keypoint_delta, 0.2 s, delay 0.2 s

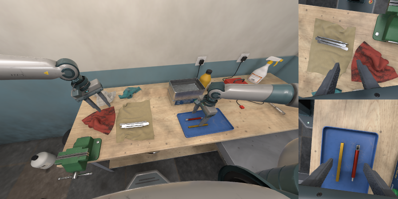R 334 603 365, -1 100 0, -15 0 99, 90. L -268 467 357, 21 98 3, -86 20 -47, 49. Base. Head -8 48. Camera 1578, 0 75 67, 100 0 0

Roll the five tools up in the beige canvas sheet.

R504500500500500500500500500 L500500500 B500500500
